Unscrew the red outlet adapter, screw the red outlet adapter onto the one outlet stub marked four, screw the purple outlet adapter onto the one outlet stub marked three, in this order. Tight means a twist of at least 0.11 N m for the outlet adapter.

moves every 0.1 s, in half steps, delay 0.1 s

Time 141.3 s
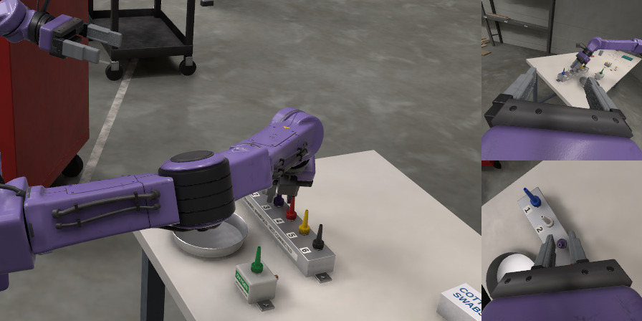C528 R532691581491586551598500519028e495633482 L445643636595511471471500404094e317656618

R493500500503446500500
R496500501500470500472
R500500500500500500500
R503500500500526500500
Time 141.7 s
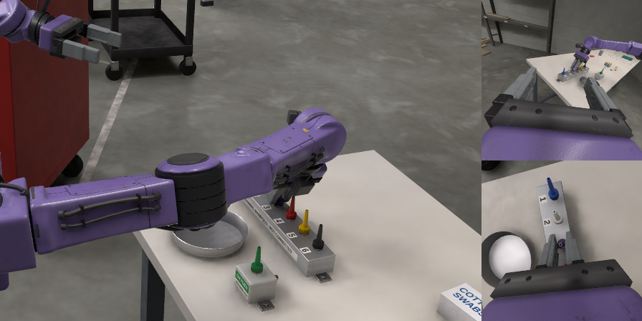C528 R531691581479585548591500540019e493636488 L444643636595511471471500404094e317656618

R506500501500552500500
R507500500500572500500
R507500500500584500500e507450451
R507500500500588500500
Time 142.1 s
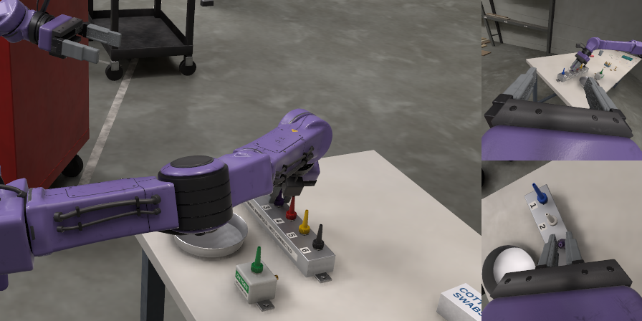C528 R532691581498585553600500505019e495631479 L444643635595510471471500404094e317656618

R509500499500588500500
R508500497500588500500
R508500497500588500500
R506500495500588500500
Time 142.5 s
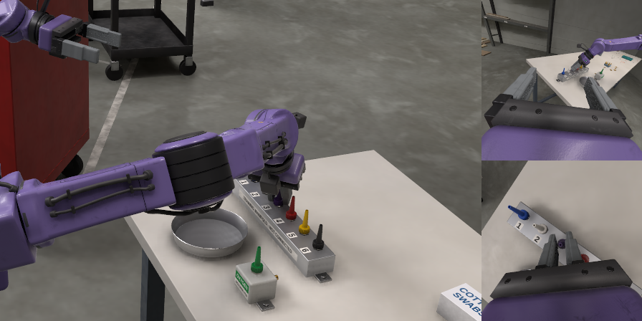C528 R533691581524585547589499455019e493620480 L444643636595510471471500404094e317655618

R506500495500588500500
R505500494500590500500
R505500494502590499500
R503500493502590499500
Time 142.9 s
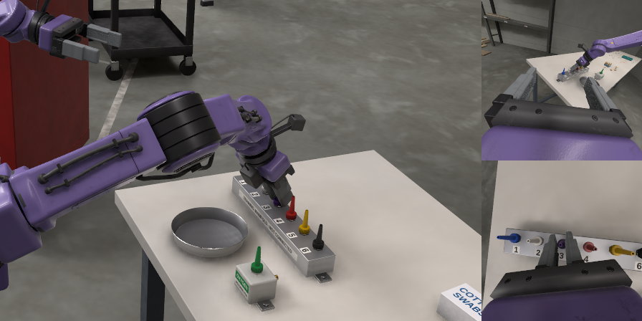C528 R534691580544585528555499416019e486613490 L444643636595510471471500404094e317655618

R503500493502590499500e453500583
R503500493500590500500
R501500492500588500500
R500500493502586499500
